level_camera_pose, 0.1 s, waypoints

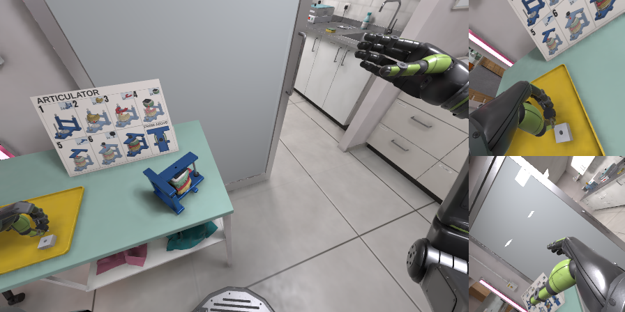R 257 107 355, -98 -10 16, 17 -12 98, 96, tips 15 -12 123, 21 106 124, 4 106 125, -13 107 122, -28 104 102. L -572 527 215, 0 100 1, 53 0 -85, 20, tips 15 -27 124, 24 -59 125, 7 -64 125, -10 -40 63, -21 -39 57. Base. Camera 569, 0 72 69, 100 0 0
R564527339402490516517488598096t500500500i500500500m500500500r500500500l500500500 L357632304500600501553500415020t500500500i500500500m500500500r500500500l500500500 B500500500

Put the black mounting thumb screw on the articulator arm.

L357632304500600500554500416005t501487497i499506498m500506498r500500498l501500498
